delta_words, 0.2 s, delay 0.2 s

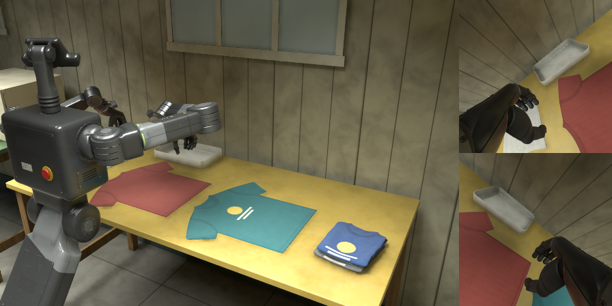R -215 708 1714, 0 100 -1, 52 1 86, 44, tips 15 17 124, 21 77 125, 4 77 125, -12 77 122, -28 79 109. L -530 696 1896, 0 100 -1, -52 -1 -86, 44, tips 15 -17 124, 21 -77 125, 4 -77 125, -12 -77 122, -28 -79 109. Base. Camera 905, -1 39 92, 100 2 0

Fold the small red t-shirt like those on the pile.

R right 35 down 50 away 11 tipaway 0 close 1t500500500i500500500m500501500r500500500l500500500 L right 69 down 52 away 16 tipaway 0 open 1t500500500i500500500m500499500r500501500l500500500 B500500500
